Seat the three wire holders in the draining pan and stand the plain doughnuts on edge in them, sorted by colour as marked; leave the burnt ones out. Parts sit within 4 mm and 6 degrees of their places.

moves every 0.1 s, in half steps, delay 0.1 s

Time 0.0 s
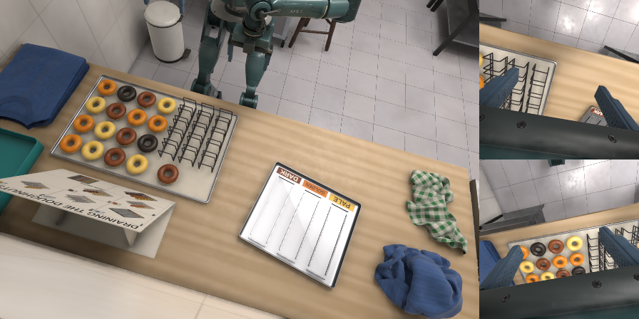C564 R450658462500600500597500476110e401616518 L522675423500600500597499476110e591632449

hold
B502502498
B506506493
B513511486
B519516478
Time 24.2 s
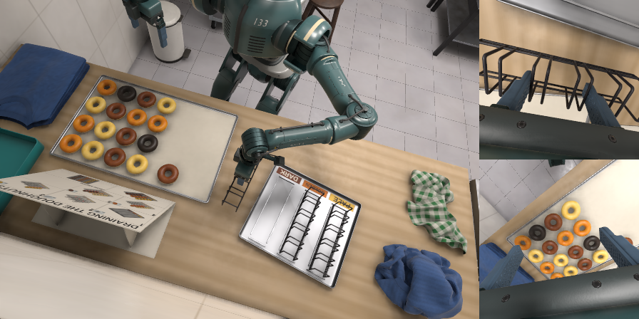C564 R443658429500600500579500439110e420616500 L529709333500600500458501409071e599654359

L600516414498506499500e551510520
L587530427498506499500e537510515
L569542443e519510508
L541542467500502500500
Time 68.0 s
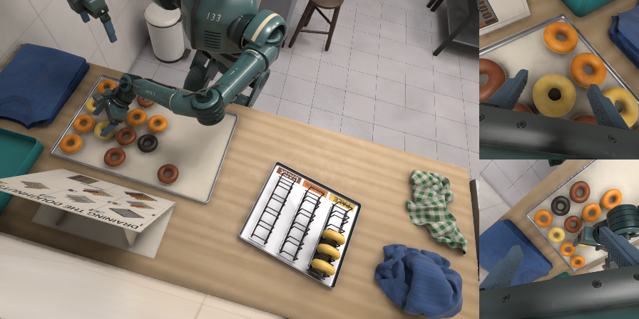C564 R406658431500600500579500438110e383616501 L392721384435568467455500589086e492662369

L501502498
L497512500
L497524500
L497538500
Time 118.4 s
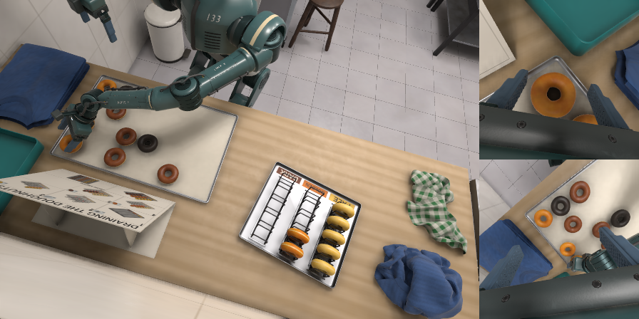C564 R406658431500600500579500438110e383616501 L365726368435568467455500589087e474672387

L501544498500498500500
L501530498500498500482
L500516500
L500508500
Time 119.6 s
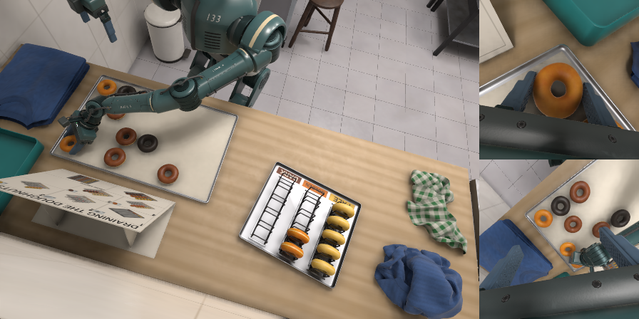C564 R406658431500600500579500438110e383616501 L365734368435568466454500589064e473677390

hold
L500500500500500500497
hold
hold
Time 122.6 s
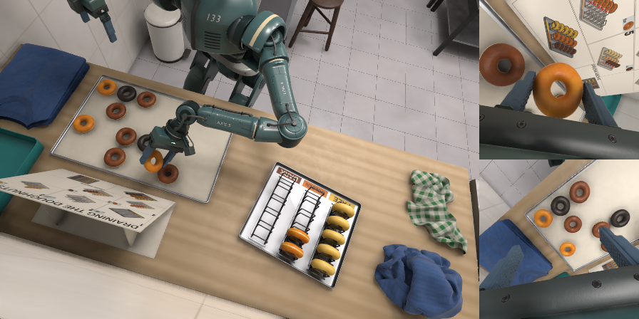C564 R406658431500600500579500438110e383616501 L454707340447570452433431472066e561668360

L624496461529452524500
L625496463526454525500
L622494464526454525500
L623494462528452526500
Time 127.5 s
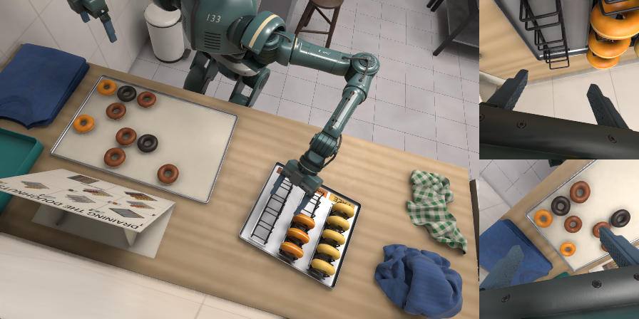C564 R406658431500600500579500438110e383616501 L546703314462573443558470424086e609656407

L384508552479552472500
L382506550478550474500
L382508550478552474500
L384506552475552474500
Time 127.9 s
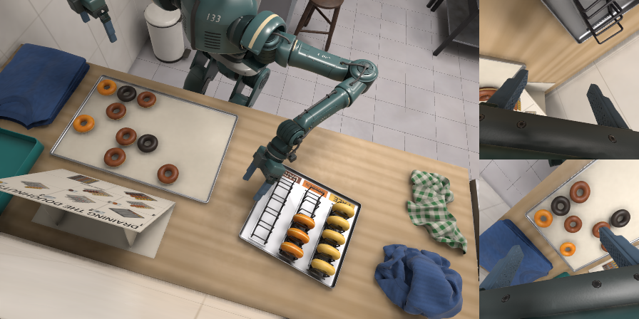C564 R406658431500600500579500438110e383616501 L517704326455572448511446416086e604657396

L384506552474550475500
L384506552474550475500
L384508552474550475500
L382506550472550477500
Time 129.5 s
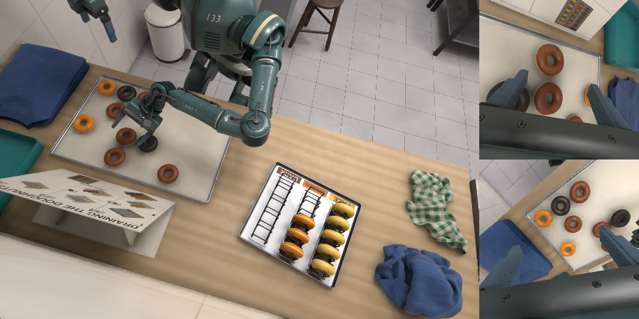C564 R406658431500600500579500438110e383616501 L416710370436569468426454550086e516666358

L383506553466550487500
L384508552465548489500
L384512552465548489500
L390518551466546490500
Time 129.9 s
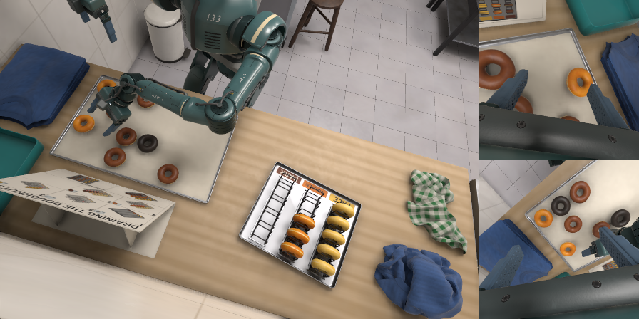C564 R406658431500600500579500438110e383616501 L389711382432569474448480583086e492663369

L409528541473538495500
L433536530480528496500
L464536515488516498500e469514531
L487532503e490514512
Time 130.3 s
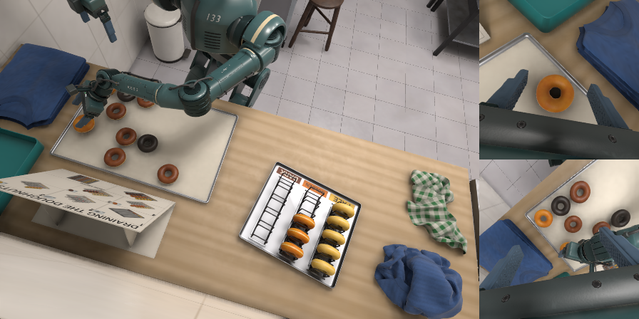C564 R406658431500600500579500438110e383616501 L371718391430568479471500596086e479665380

L500518497e499506502
L503506497e501500498
Le503504497
hold
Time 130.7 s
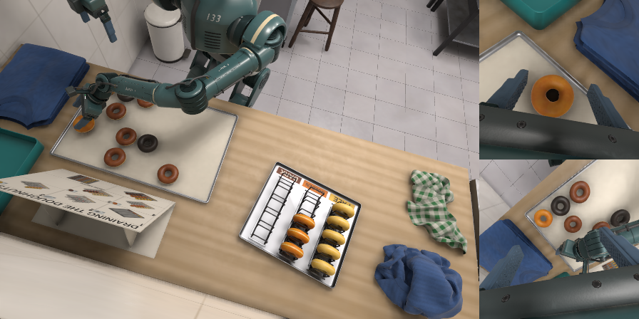C564 R406658431500600500579500438110e383616501 L371721390430568479472500596086e479666380

hold
L498510499
L500526497
L500540497
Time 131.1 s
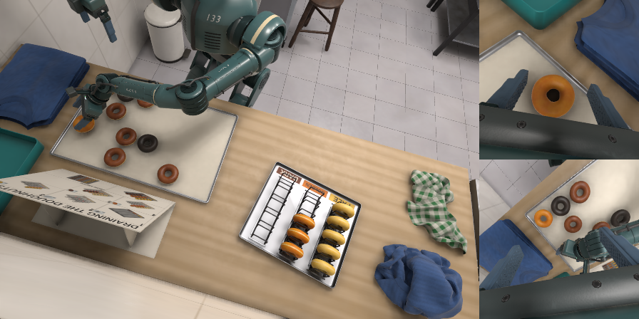C564 R406658431500600500579500438110e383616501 L371723390430568479472500596086e479668380

L500548497
L500542500
L500530500500500500484
L500518500
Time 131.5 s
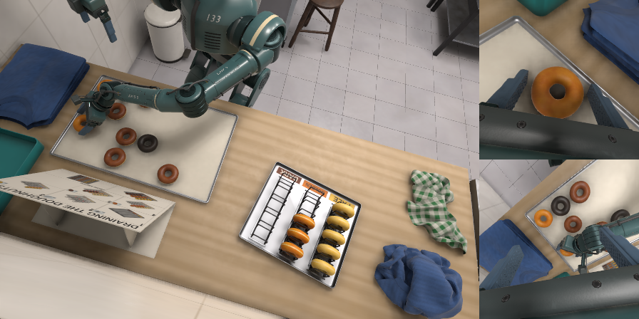C564 R406658431500600500579500438110e383616501 L371732390430568479472500596086e479673382

hold
hold
hold
hold
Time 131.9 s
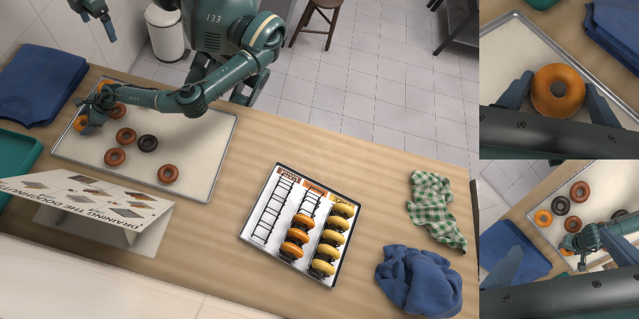C564 R406658431500600500579500438110e383616501 L371734390430568479472500596072e478674382

hold
hold
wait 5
L500488500
L501470498
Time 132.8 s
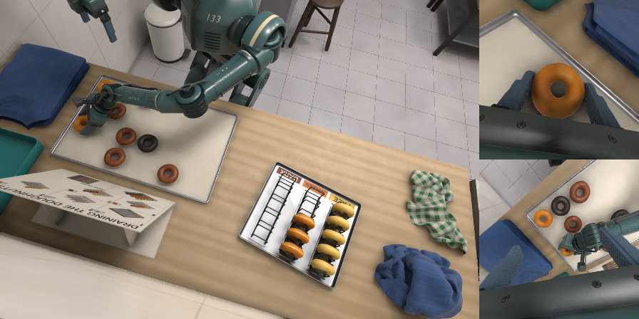C564 R406658431500600500579500438110e383616501 L371734390430568479472500596070e479673382

L505440497503498500500
L515422492506494499500
L545422478513482503500
L576432462525468508500
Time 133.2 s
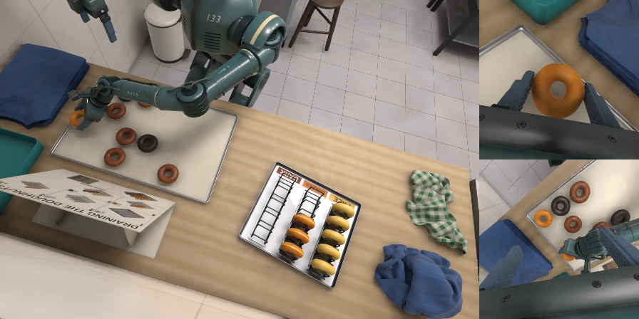C564 R406658431500600500579500438110e383616501 L373720389430568479468497595070e483665376

L599452450531458510500e589478431
L613470443535452511500
L617484441537450512500
L618494443537450512500
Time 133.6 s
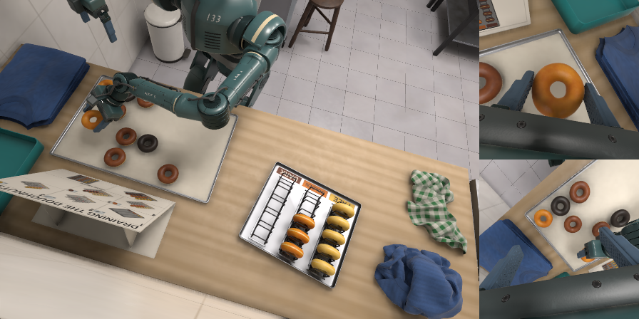C564 R406658431500600500579500438110e383616501 L396710378432568473441472576070e505663362

L621496442537450512500
L621496442535450514500
L623496444534450515500
L620498447534450515500
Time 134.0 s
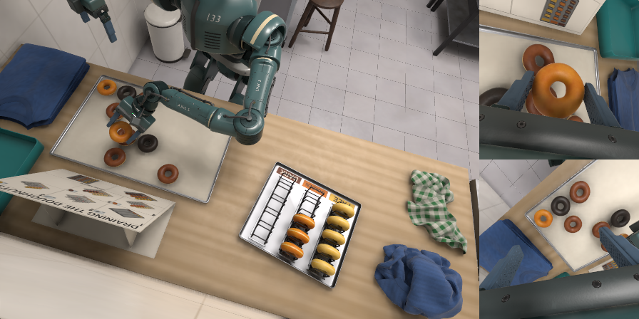C564 R406658431500600500579500438110e383616501 L423709365436569467424448539070e531668355

L620498447534448515500
L623498446534448518500e625498516
L623498449533448520500
L622498451531450518500
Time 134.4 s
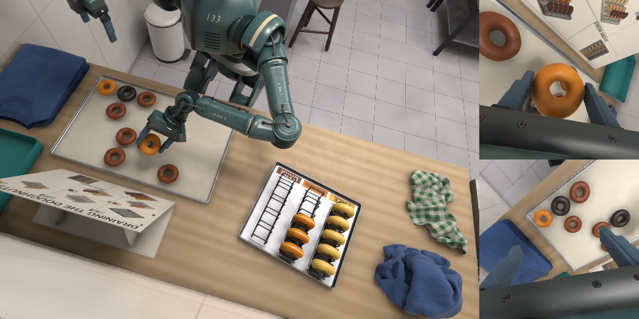C564 R406658431500600500579500438110e383616501 L449707354440570460426433494070e559668359

L624496452531450518500
L624496452532448521500
L624496455530448523500
L621496458529450522500
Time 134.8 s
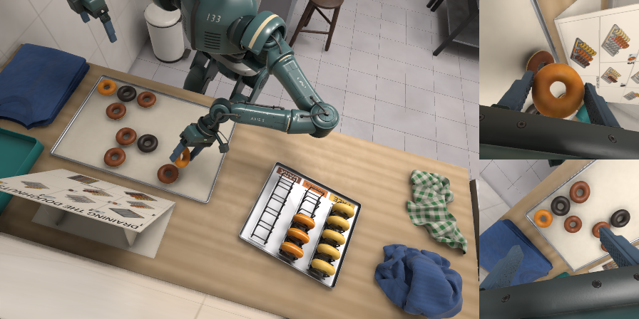C564 R406658431500600500579500438110e383616501 L477706344445571455448429452071e585665373

L621494458528450523500
L623494459528450523500
L623496462528450523500e565474591
L622494464526450525500e556482592
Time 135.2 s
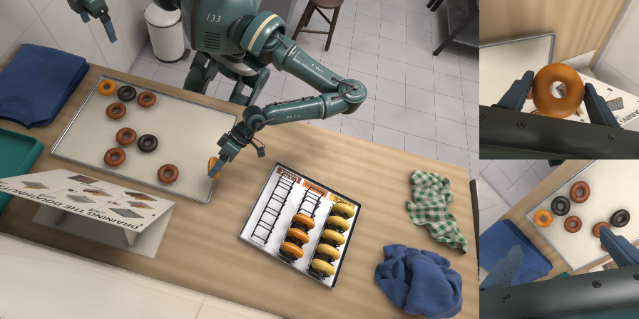C564 R406658431500600500579500438110e383616501 L504705335451571450485437424071e602658392

L623494465525448526500
L625494466525448526500
L625496466525450526500
L623494468522450526500
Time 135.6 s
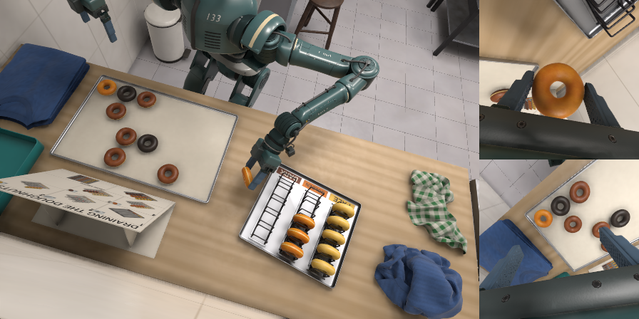C564 R406658431500600500579500438110e383616501 L532704328457572446529454416070e610655411

L623494468521448528500e515502557
L623496468521448528500
L623500468521450528500
L621506468521450528500
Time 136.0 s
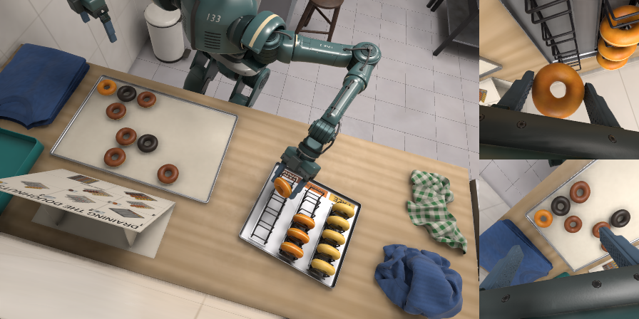C564 R406658431500600500579500438110e383616501 L559703321463573442567478429070e612655420

L604520472516456524500
L585532477512464520500
L551534485507478511500
L522530495503490505500
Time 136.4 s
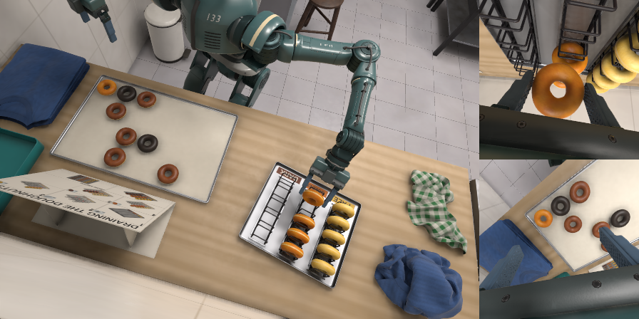C564 R406658431500600500579500438110e383616501 L580708315468573440588499452070e613656421

L506516499
hold
L500500500
hold
L498502499
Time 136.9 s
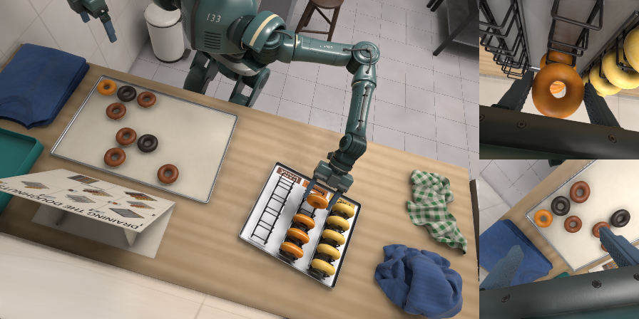C564 R406658431500600500579500438110e383616501 L582711315469573440589500454070e613657421

L497510497
L497520495
L496534492
L496544492
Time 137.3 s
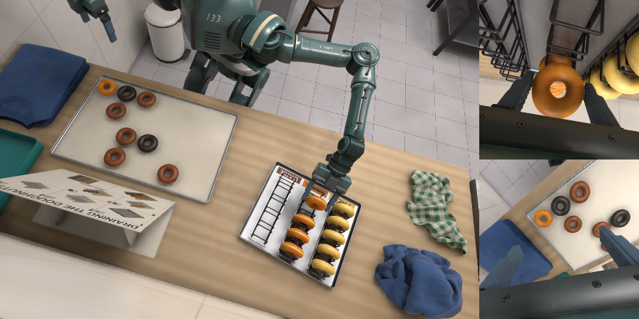C564 R406658431500600500579500438110e383616501 L581717314469573440589500454070e612658419

L497546495
L498542499e499516492
L500534500
L502524501500500500516
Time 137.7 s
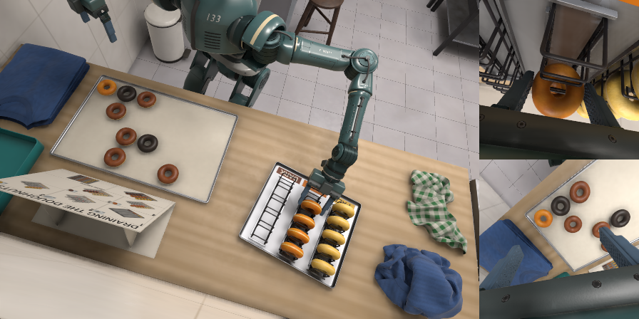C564 R406658431500600500579500438110e383616501 L581725313469573440589500454070e612660416

L500514500
hold
L500502500
hold
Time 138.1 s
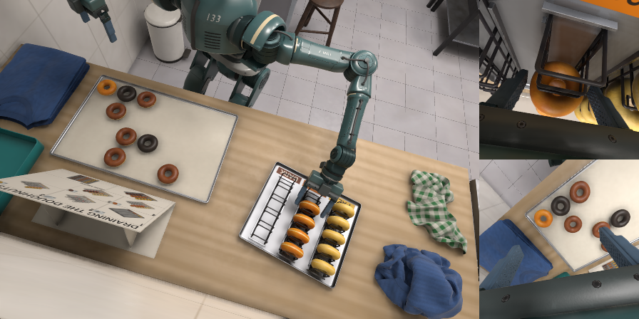C564 R406658431500600500579500438110e383616501 L581727313469573440589500454086e612661416

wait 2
L500486500
L500466500
L500438500
L499416502
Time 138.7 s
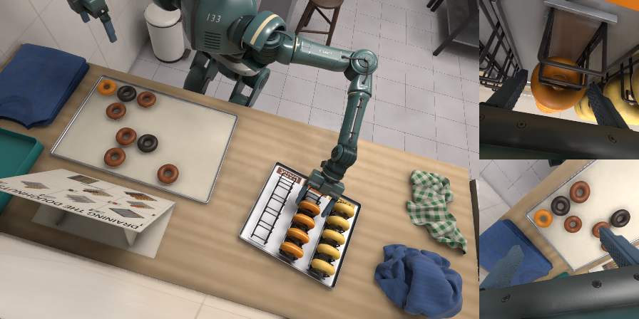C564 R406658431500600500579500438110e383616501 L581722313469574440589500454086e612659418

L484412507502500504500
L463420510504498508500
L424442520510498516500
L390464528516498524500
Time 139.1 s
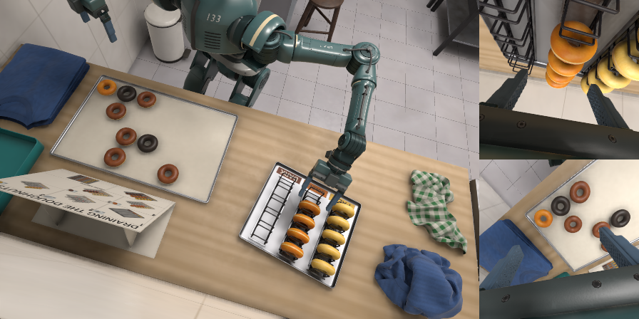C564 R406658431500600500579500438110e383616501 L575703315466573441589505455086e612655420

L372482534519498527500
L370496537521496528500e495500472
L369504539524496528500e492508462
L367508540525496526500
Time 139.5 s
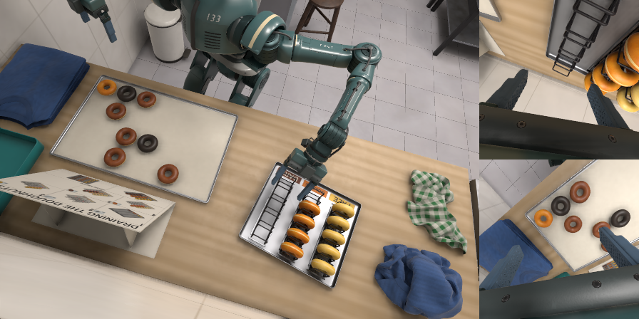C564 R406658431500600500579500438110e383616501 L547700323453573451587530460086e611654413

L367510540526496525500
L370508543529498522500
L372508547530498520500
L372508550531496518500
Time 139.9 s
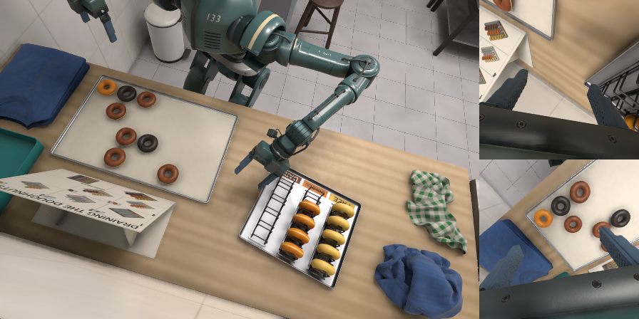C564 R406658431500600500579500438110e383616501 L518702332441573465581551471086e605656398

L375508552533496517500
L376508555534496515500
L379508558537496512500
L378506562536498510500
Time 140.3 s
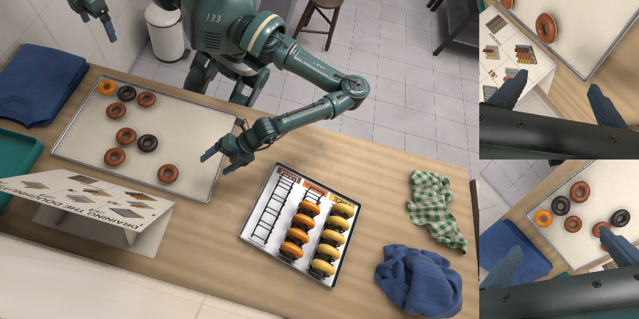C564 R406658431500600500579500438110e383616501 L490704343433572481574566489086e594662381

L381506565536498507500
L384508567537496505500e407524430
L386508571537496502500e401524438
L387506575536498501500e396526447
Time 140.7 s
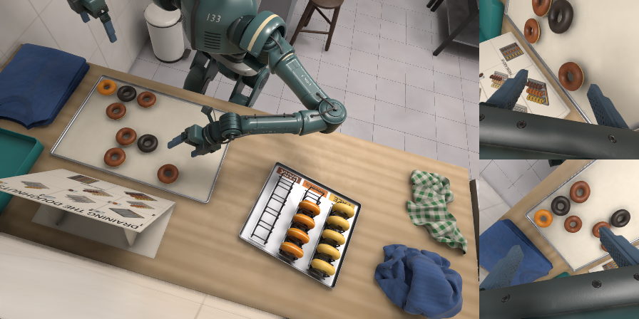C564 R406658431500600500579500438110e383616501 L463706358430571500571570510086e573668365

L391508581538498498500e391524456
L394506583538496495500e386520465
L397508589538496492500
L402508593536498491500
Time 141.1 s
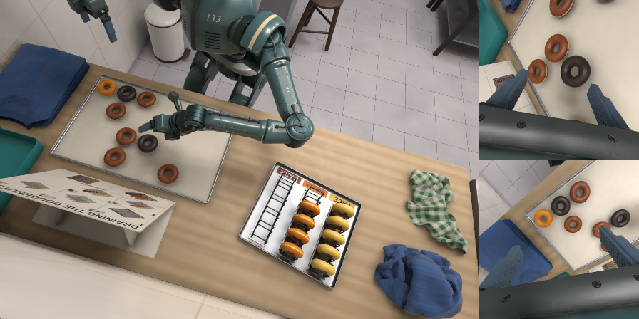C564 R406658431500600500579500438110e383616501 L439707376432571519572562531086e548673357

L406508596533498489500
L411506600533498486500e379516508
L411506603534498484500e381512518
L412508602533496483500e382512529
